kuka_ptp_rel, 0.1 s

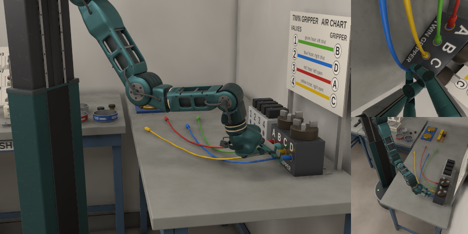R joints 2 26 71 10 -87 -45, 633 87 54, 59 56 -58, 42 41 81, 20, tips 0 35 135, 9 5 158, -8 5 158. Torso joints 722. Base. Camera 909 -1158 526, -41 87 -27, 90 43 -1

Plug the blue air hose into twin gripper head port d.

PTP_REL {A1 0.65, A2 -1.00, A3 1.61, A4 0.17, A5 -0.69, A6 -0.52}
GRIP(5.8)
SET_base({forward 0.1, left 0.0, turn_left 0.06})
